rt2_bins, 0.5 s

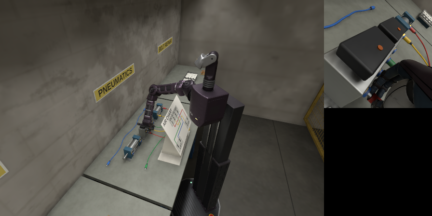R 301 -417 62, 10 4 -99, -61 -79 -9, 6, tips 7 32 103, 20 49 105, 6 52 104, -9 37 47, -19 35 43. Base. Camera 632 725 1132, -31 -77 -56, -93 38 0

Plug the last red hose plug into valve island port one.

0 128 128 128 128 128 128 214 119 94 148 132 148 137 130 148 137 128 128 128 128 128 128 128 128 128
